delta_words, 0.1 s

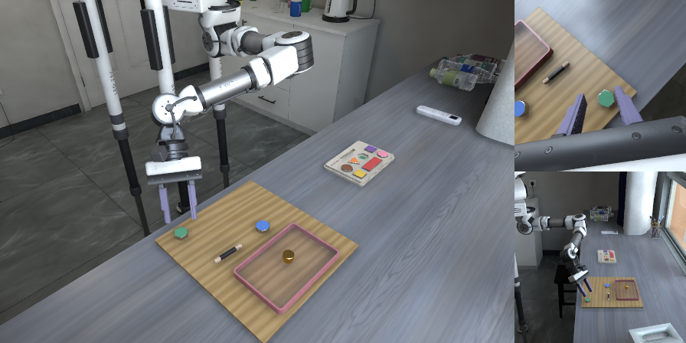R -163 518 547, 12 82 -56, -98 1 -20, 44. Base. Camera 1362, 0 59 81, 100 0 0

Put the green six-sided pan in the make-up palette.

R left 5 down 6 near 3 cw 1 B500500500
